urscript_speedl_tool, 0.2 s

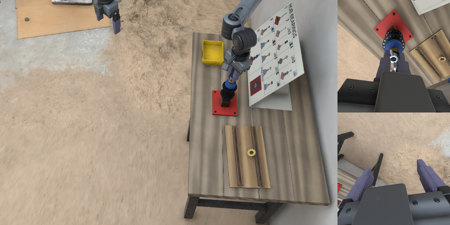R -197 1056 1096, 0 100 0, -72 0 70, 94. L 311 1134 905, 0 100 0, 60 0 -80, 17. Base. Camera 2153, 4 84 54, 100 -5 0

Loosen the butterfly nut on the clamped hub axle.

speedl(in_tool([0.000, 0.000, 0.000, 0.00, 0.00, 0.00]), a=5) # right
rq_move(0) # right
speedl(in_tool([0.000, 0.000, 0.000, 0.00, 0.00, -2.09]), a=5) # left
rq_move(254) # left
set_base([0.000, 0.000, 0.00])
